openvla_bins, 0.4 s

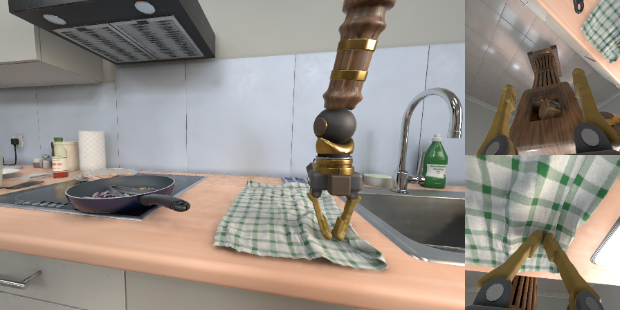R 200 153 373, 2 100 8, 97 -1 -22, 4. L -143 -158 129, -2 100 9, 75 -4 66, 100. Camera 1098, 1 -100 -9

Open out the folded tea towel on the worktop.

140 130 125 128 128 128 110 128 128 128 128 128 128 255
